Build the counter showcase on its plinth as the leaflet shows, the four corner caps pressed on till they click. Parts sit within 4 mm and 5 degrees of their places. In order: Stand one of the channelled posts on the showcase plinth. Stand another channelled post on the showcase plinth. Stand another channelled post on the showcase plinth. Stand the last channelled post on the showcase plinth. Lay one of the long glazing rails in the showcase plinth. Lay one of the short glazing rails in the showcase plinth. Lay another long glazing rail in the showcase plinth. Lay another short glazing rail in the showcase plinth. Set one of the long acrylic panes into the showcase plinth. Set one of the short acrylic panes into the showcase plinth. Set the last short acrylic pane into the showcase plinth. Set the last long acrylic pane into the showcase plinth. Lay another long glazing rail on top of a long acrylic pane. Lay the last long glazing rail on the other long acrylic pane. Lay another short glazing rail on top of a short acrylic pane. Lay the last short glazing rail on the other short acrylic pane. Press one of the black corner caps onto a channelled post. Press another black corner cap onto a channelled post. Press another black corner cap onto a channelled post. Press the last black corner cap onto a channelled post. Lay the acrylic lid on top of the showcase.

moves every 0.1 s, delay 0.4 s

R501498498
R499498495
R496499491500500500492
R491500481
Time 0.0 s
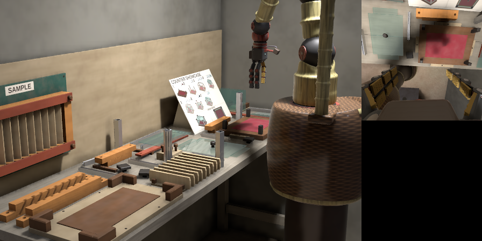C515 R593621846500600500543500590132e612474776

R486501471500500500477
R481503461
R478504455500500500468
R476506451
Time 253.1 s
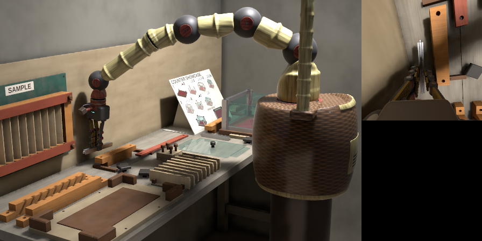C515 R415665770493600506577509437013e511541751

R546477532501491498500
R546480533501490498500
R547481534501489499500
R547483535501489498500
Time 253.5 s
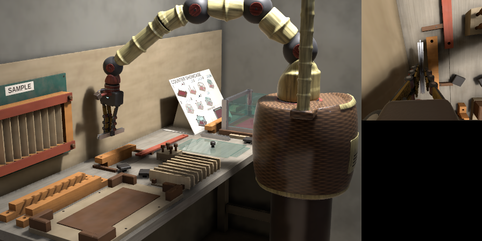C515 R433651782492600505583509444013e522523756

R548484535501489498500
R547485535500489498500
R547486535500488499500
R547487535501488499500
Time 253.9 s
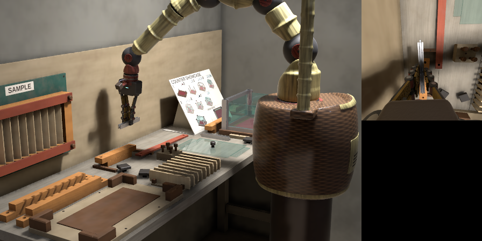C515 R452644796493600505590509458013e533510763

R548488535501488498500
R548489535501488498500
R547489536501488499500
R548490535501488499500
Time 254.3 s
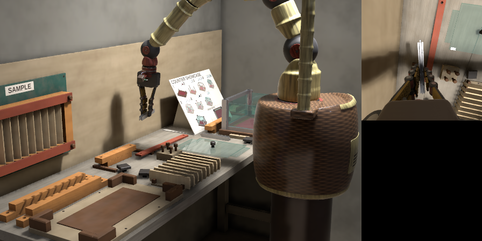C515 R471640810492600504596508474013e545501769

R548490535501487498500
R548491535501487498500
R547491536501487499500
R547491536501487499500
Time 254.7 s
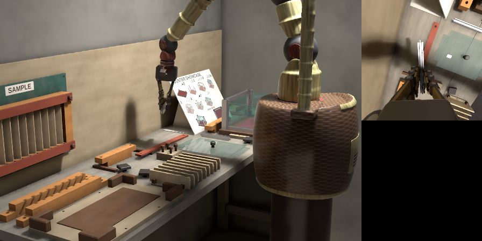C515 R490636824493600504599508491013e556494775

R547492535501487498500
R547493534502487498500
R547493535502487499500
R547493535501487499500
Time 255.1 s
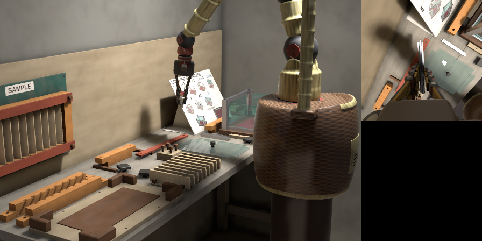C515 R507633837493600503599507507013e567491781

R547494534501487499500
R547494534501487498500
R547494534502487498500
R547494535502488499500
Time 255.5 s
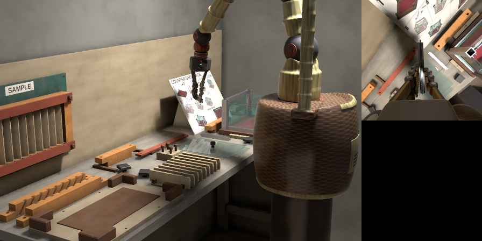C515 R527631852493600503596506526013e576489787

R547495534501488499500
R548496534501488499500
R547496534501487498500
R547496534502488498500
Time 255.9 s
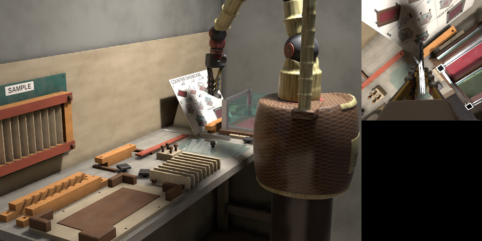C515 R546629866494600503590504543013e585489793

R547496534502488499500
R547498533501488499500
R547498534501489499500
R547498534501489499500
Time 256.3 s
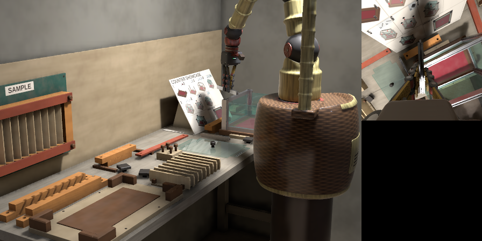C515 R568628883494600503580503560013e594492801

R548499533501489499500
R548500533502489499500
R547501533502490499500
R545501532501491499500
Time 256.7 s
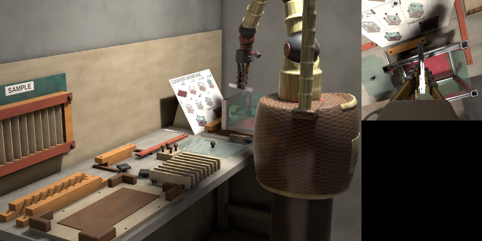C515 R585628895494600502570503571013e602496809

R541504528501492499500
R535506523501493499500
R524505515501495499500
R514503508501497499500
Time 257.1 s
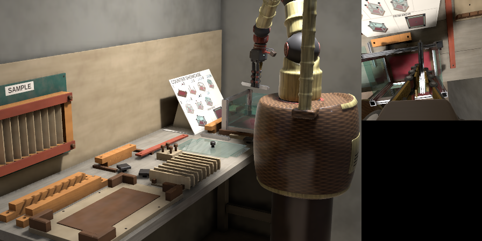C515 R607629911494600502558502582013e611503818

R506501502
hold
R500498499501500500500
hold
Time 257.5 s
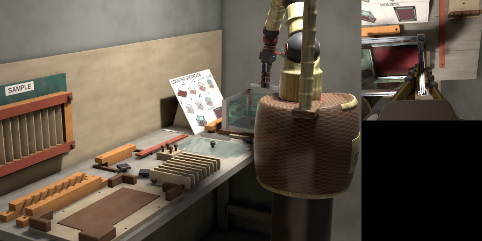C515 R616632917495600502552501585013e616510824

hold
R501498498
hold
hold
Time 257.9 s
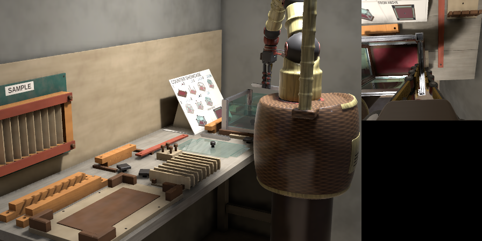C515 R616633917495600503552500585013e617510824

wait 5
R499498497
hold
hold
hold
hold
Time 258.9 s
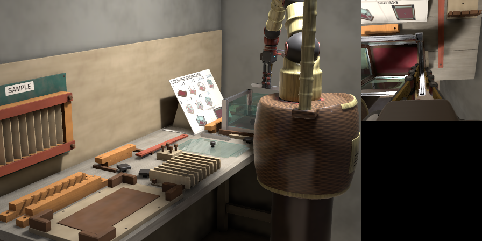C515 R616633917495600503552500585013e617510823

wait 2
R500502498499500500500
R499505498498500501500
R499508499
R500506499
R502503497
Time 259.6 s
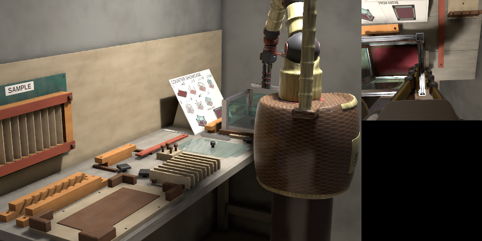C515 R615633917495600503552500585013e616510824

R503500496
R502500497500500498500
R501503499499500497500
R499505500498500496500
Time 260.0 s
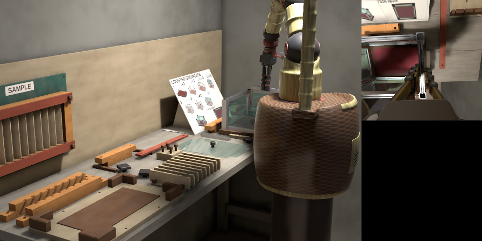C515 R615636917494600500552502585013e617512825

R499506500498500496500
R499506499
R500506498
R500502498
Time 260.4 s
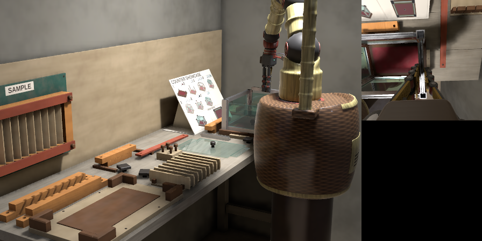C515 R616638917498600499552502585013e616514826

hold
hold
hold
R501500498499500500515
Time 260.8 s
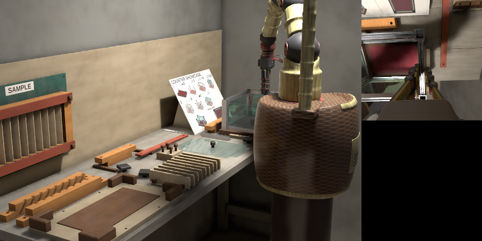C515 R615641917500600498552501585013e615516827

R501499498
hold
hold
hold
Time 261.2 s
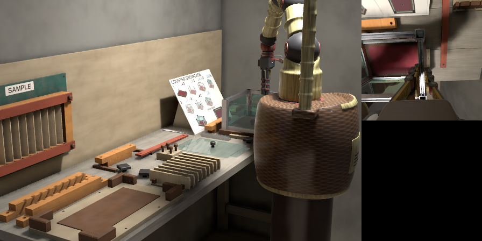C515 R615641917500600498552502585013e615516828

hold
hold
hold
R500492499
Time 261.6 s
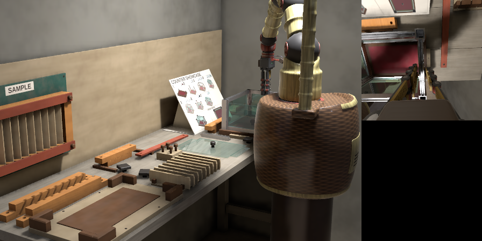C515 R615641917500600497552502585028e615516828

R500485499
R500477498
R499474495
R494476490
R489482485
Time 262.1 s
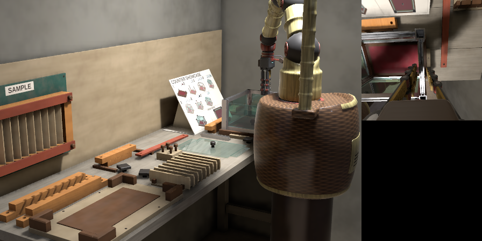C515 R615640917500600497552502585028e615515827

R482489476e491489486
R475493468500501500500
R469495460
R466493458500500500497
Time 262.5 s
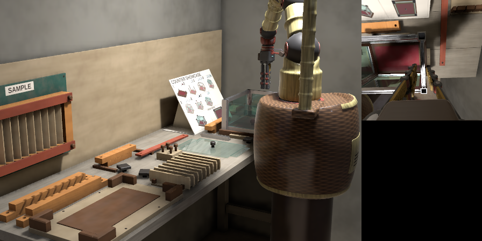C515 R613630914500600498552502585028e613508823

R465494455500500501500
R465495455500500501496
R465496455
R464497456
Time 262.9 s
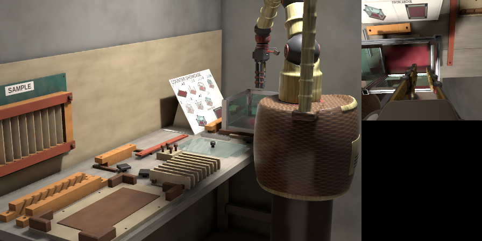C515 R602628902500600498553501585028e608499813

R463497457
R463499457500501500500
R463501457
R462505458
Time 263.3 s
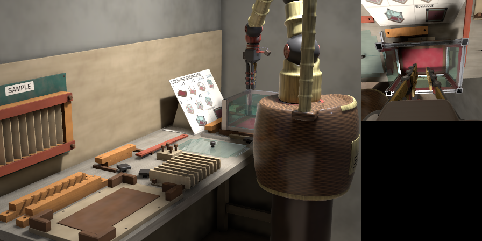C515 R587627884500600499553501585024e601491801

R461509461499500501497
R461514464499500501497
R463523469500500501497
R465530475
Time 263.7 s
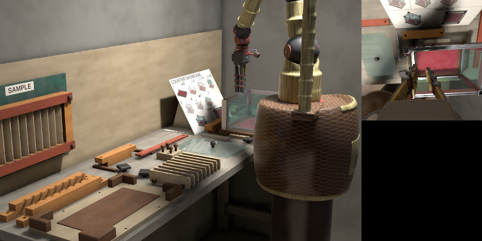C515 R570628865501600500554500584024e594486792

R470539481
R475545489500501501500
R482550494
R488551498
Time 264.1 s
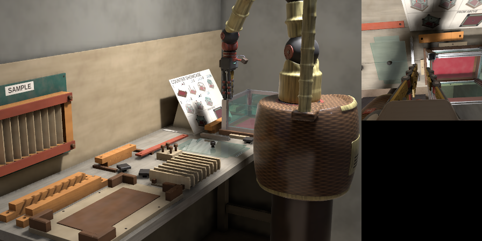C515 R554637852501600500554500584021e586489790

R493547500
R497540500
R500528500
R500516500
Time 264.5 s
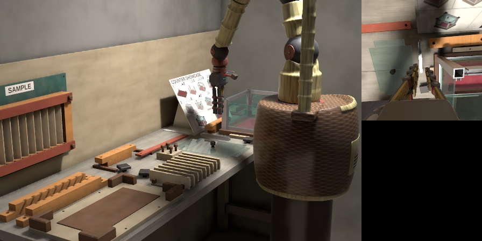C515 R546655849501600499554500584021e576502797

R501506500501500501500
hold
hold
hold
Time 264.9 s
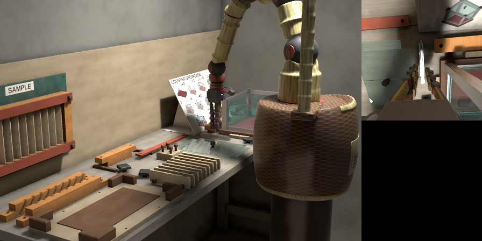C515 R544671850500600499554501584021e573511802

R500499499
hold
hold
hold
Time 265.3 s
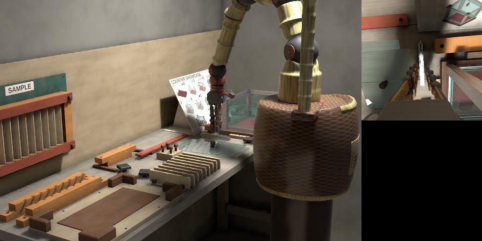C515 R544671850500600500554500584021e573511803

R501507498
R500517498501500499500
R500522498
R500519499
R501511499
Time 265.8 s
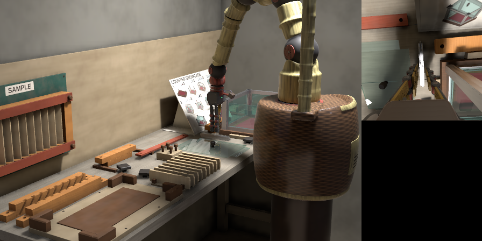C515 R544671850500600500554500584021e573512803

R501503498
hold
R500498498500500500479
R500498499
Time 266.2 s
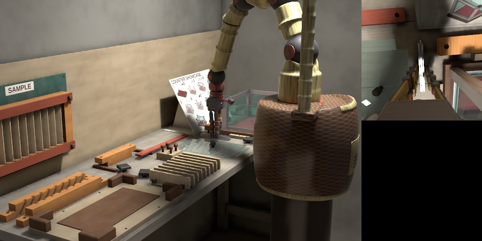C515 R544680850501600500554499584021e570519806

hold
hold
hold
hold
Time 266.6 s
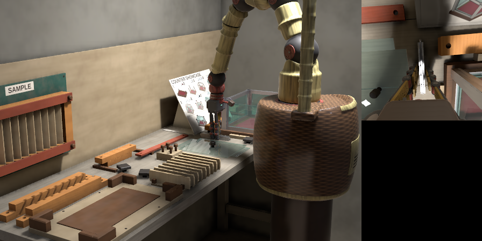C515 R544681849501600500554499584021e570519806

hold
hold
hold
hold
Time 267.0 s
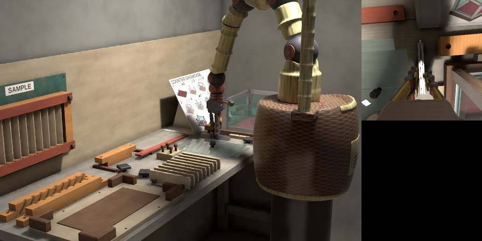C515 R544681849501600500554500584013e570519806

hold
hold
R501493499
R501487499
